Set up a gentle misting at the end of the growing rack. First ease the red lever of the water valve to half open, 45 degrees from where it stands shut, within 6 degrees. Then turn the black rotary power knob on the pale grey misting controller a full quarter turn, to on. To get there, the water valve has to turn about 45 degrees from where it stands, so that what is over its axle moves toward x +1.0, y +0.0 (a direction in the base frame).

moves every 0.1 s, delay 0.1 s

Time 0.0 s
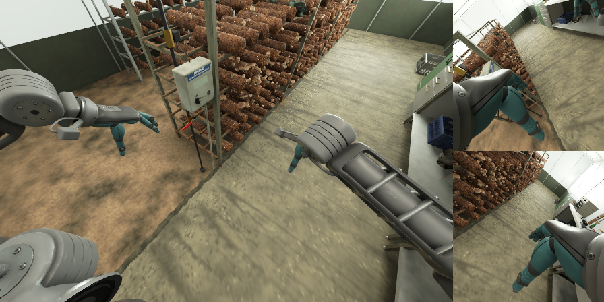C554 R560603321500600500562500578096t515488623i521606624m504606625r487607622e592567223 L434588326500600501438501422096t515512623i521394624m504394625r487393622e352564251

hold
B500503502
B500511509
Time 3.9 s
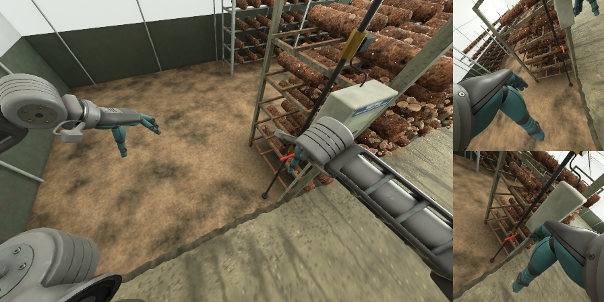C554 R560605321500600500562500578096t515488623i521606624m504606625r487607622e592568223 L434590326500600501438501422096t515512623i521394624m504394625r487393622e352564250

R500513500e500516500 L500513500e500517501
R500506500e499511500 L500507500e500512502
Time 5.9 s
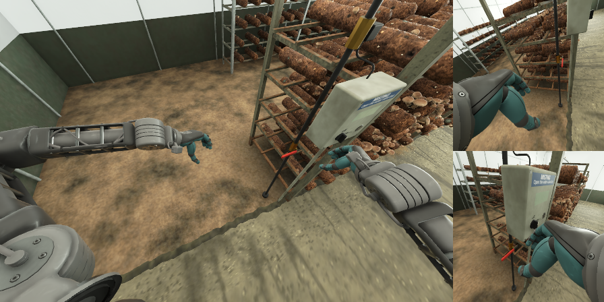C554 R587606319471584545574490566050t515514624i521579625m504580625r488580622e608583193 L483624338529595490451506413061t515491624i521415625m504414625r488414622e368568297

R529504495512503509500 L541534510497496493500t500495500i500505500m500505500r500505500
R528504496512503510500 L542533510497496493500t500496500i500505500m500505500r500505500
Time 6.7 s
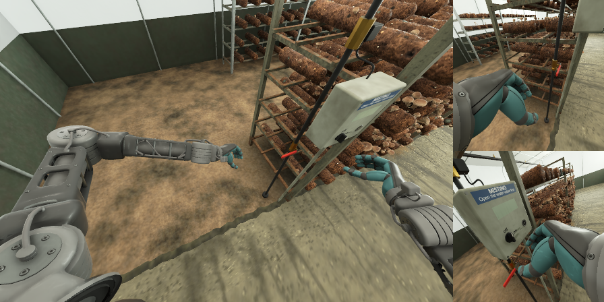C554 R609608317458553573583491555050t515514624i521579625m504579625r488580622e608593177 L519651346550585486462507408039t515481624i521428625m504426625r488426622e398589318

R518505502512504509500 L541533511497496492500t500496500i500505500m500505500r500505500
R516503504512504509500 L542532511497495492500t500496500i500505500m500505500r500505500
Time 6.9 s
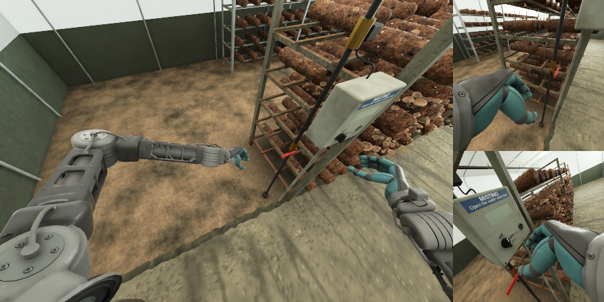C554 R613609318457544579585492551050t515514624i521579625m504579625r488580622e607597176 L528658348555582485465506406033t515478624i521431625m504430625r488429622e406595320

R513504505512504509500 L542532511497495491500t500496500i500505500m500505500r500505500
R510504507512503509500 L543532511496494490500t500496500i500505500m500505500r500505500e541534495
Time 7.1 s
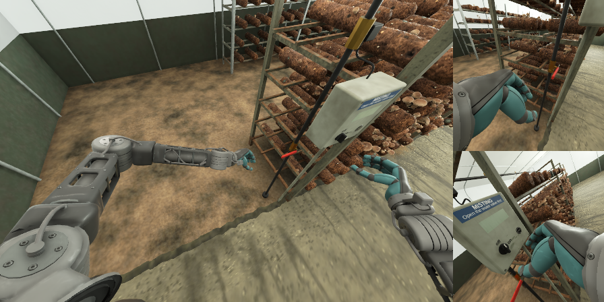C554 R615609319456534583587493549050t515514624i521579625m504579625r488580622e606601177 L538665350561578485469506405028t515476624i521434626m504433625r488432622e414603320

R508504508512503509500 L543532513496494490500t500496500i500505500m500505500r500505500
R505503511512504509500 L544529514496493488500t500496500i500506500m500505500r500505500
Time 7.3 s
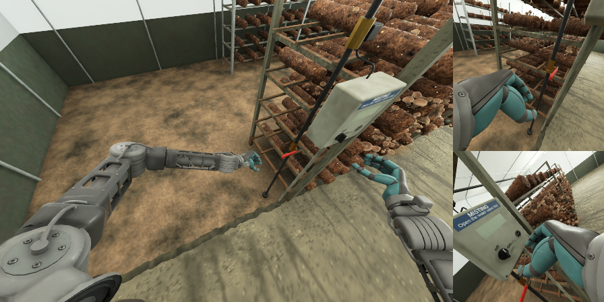C554 R617609321456524587588495546050t515514624i521579625m504579625r488580622e603606178 L547671353567573485473505404023t515474624i521437626m504436625r488436622e424609318

R502503512512504509500e476538516 L543528513495493487500t500496500i500506500m500505500r500505500
R498503512511503508500e475535517 L534523511495493488500t500496500i500506500m500505500r500505500
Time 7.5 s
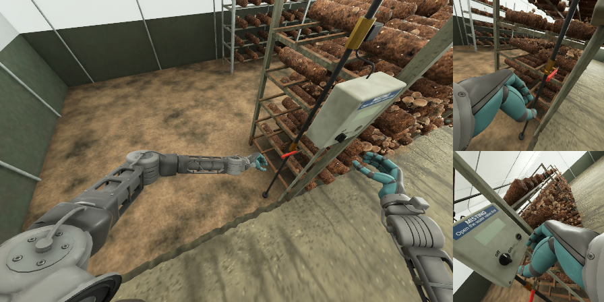C554 R618609323457513589590497544050t515514624i521579625m504579625r488580622e599613181 L557677355574565485478503403017t516472624i521441626m504439625r488439622e433618314

R498503511508503507500 L524515510496494490500t499495500i500506500m500505500r500505500
R498502509506503505500 L515508508497495492500t499495500i500506500m500505500r500505500
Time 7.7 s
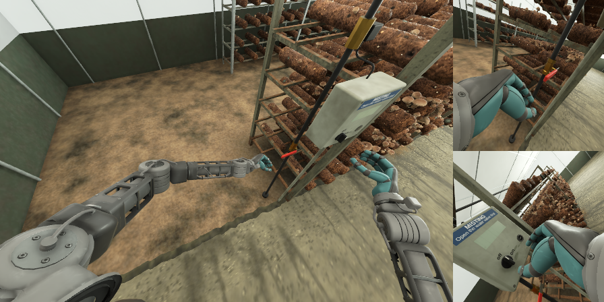C554 R617610326458505591591499542050t515514624i521579625m504579625r488580622e594619184 L563680357579559486482501402011t515469624i521444626m504442625r488442622e440623309

R498501507504502503500 L509503505498496494500t500495500i500506500m500505500r500505500
R498501504503501502500 L504501503t500495500m500505500r500505500
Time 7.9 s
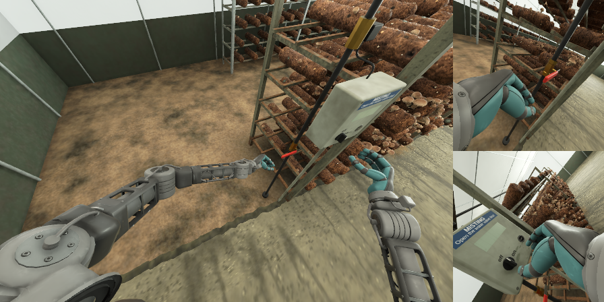C554 R617610327460501592592500540050t515514624i521579625m504579625r488580622e592622186 L565681358582555487484500401005t515466624i521448626m504445626r488445622e443626306

Lt500495500m500505500r500504500
R499500500500500500500 Lt500495500r500503500
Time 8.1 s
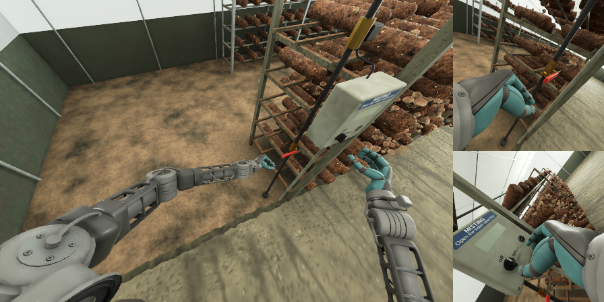C554 R617610327460500592592500540050t515514624i521579625m504579625r488580622e591623187 L565681358583555487485500401000t515463624i521450626m504448626r488448622e443626306

Lt500495500
R500500500 L501500500t500497500
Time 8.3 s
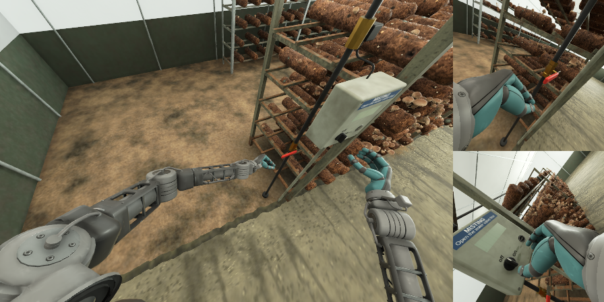C554 R617610327460500592592500540050t515514624i521579625m504579625r488580622e591623187 L565681359583555488485500401000t515461625i521449626m504450626r488449622e443626306

L507500503t501489496i500506497m500503498
L516500507t502480492i499512495m500505497
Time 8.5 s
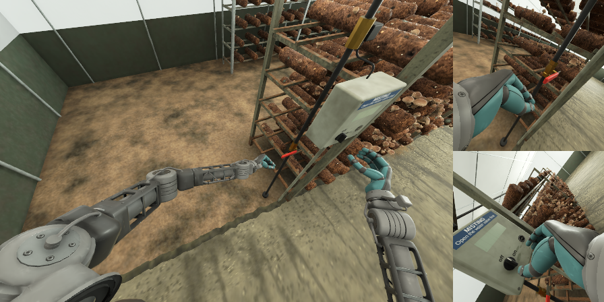C554 R617610327460500592592500540050t515514624i521579625m504579625r488580622e591622187 L566681359583555488485500401000t515460625i521449626m504450625r488449622e445626306

L524498510500500499500t504472486i498516492m500508495
L529497511t503479490i498513494m500505497
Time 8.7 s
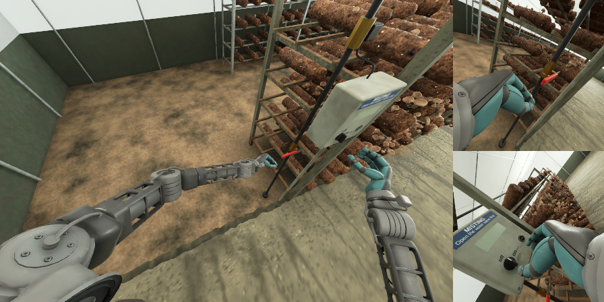C554 R617610327460500592592500540050t515514624i521579625m504579625r488580622e591622187 L571681361583554487485500401000t514456623i522450625m504451624r488449622e451625305

L526493511t502490496i498508497m501502499
L521489510t501500499i499502499m501499500
